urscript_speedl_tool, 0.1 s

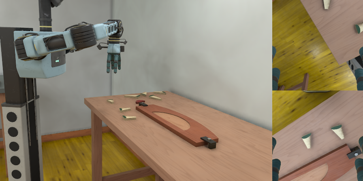R -112 193 1343, 0 100 0, 9 0 100, 112, tips 19 -66 131, 19 66 131, -19 66 131, -19 -66 131. L -150 183 1800, 0 100 0, -9 0 -100, 112, tips 19 66 131, 19 -66 131, -19 -66 131, -19 66 131. Base. Camera 453, 1 22 97, 100 -3 0

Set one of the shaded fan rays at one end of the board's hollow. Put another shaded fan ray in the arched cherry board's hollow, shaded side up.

speedl(in_tool([-0.003, 0.004, 0.001, 0.00, 0.00, 0.00]), a=5) # right
rq_move(0) # right
set_thumb([0.000, 0.000, 0.000]) # right
set_index([0.000, 0.000, 0.000]) # right
set_middle([0.000, 0.000, 0.000]) # right
set_ring([0.000, 0.000, 0.000]) # right
speedl(in_tool([0.003, -0.004, 0.002, 0.00, 0.00, 0.00]), a=5) # left
rq_move(0) # left
set_thumb([0.000, 0.000, 0.000]) # left
set_index([0.000, 0.000, 0.000]) # left
set_middle([0.000, 0.000, 0.000]) # left
set_ring([0.000, 0.000, 0.000]) # left
set_base([0.225, -0.215, 0.37])
